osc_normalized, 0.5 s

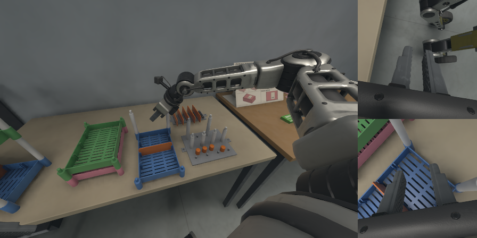R 531 -168 166, 50 40 -77, 63 -78 0, 34. L 298 190 156, -15 -55 -82, -96 27 0, 16. Base. Head -30 37. Camera 115 -44 469, 69 -40 -61, -50 -86 0

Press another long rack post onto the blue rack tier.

[-0.302, -0.608, -0.012, 0.003, -0.013, 0.459, 0.38, 0.000, 0.000, 0.000, 0.000, 0.000, 0.000, 0.72, 0.000, 0.000, 0.000, 0.000, 0.000]
